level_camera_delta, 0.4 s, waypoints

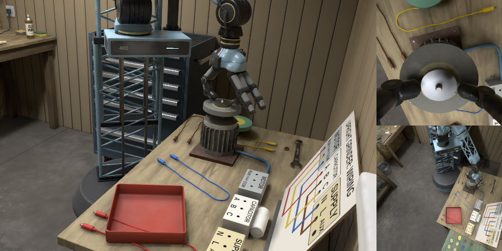R 139 388 1091, -1 100 0, 78 1 -63, 51, tips 0 -38 160, 30 125 157, 0 36 162, -30 123 159. Base. Camera 575, 3 40 91, 100 -7 0

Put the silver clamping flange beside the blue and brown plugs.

R500505500500500500495t500504498i500500501m500497498r500502498 B500500500
